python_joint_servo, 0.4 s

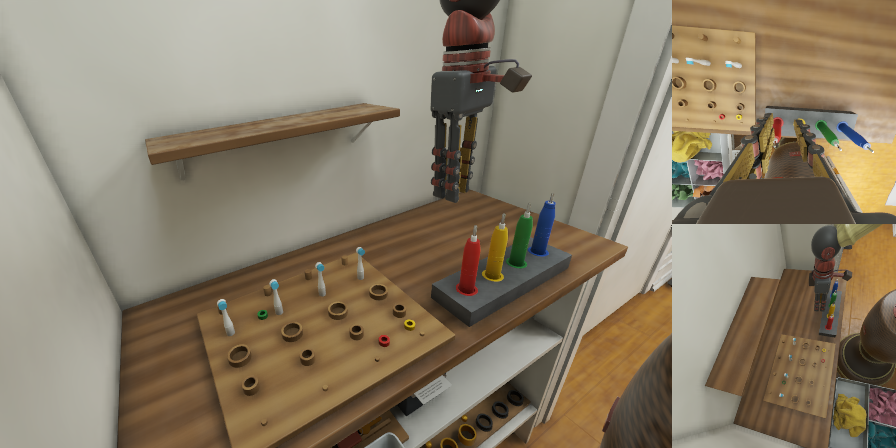R joints -4 -5 25 103 0 58 8, 497 29 216, -2 -1 -100, -7 -100 1, 33. Torso joints 183. Base. Camera 220 510 432, 70 -54 -47, -64 -76 -7
arm.servo_j([-0.063, -0.079, 0.431, 1.790, -0.008, 1.014, 0.137])
arm.gripper.move(0.033)
torso.move(0.183)
base.move(0.000, 0.000, 0.000)

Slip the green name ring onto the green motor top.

arm.servo_j([-0.230, 0.080, 0.427, 1.645, 0.005, 0.997, 0.198])
